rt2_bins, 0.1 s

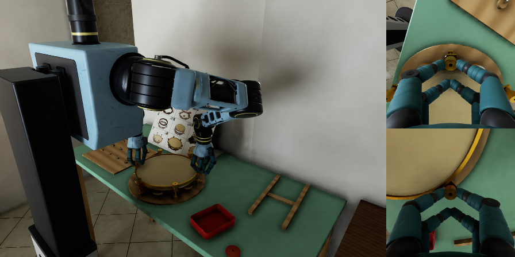R 442 -66 79, 0 0 -100, 99 -13 0, 13, tips 18 -15 130, 19 15 131, -19 5 127, -19 -5 126. L 303 193 80, 0 -1 -100, 86 50 0, 13, tips 19 15 130, 19 -15 130, -19 -6 127, -19 5 127. Base. Camera -268 -658 651, 68 62 -38, 67 -74 0

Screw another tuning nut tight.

0 125 130 128 128 128 83 255 128 127 130 128 129 128 128 128 128 128 128 128 125 129 128 128 129 89 255 128 128 128 128 128 129 128 128 128 128 128 128 128 128 128
